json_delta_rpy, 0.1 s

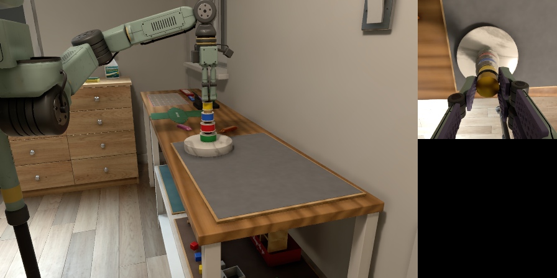R 681 230 198, 0 0 -100, -8 -100 0, 29. Base. Camera 382 -722 369, 29 91 -31, 95 -31 -2

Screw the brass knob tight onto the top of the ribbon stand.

{"arm": {"rotation": {"roll": 0.1, "pitch": 0.0, "yaw": -12.4}, "grip": 0.22}}
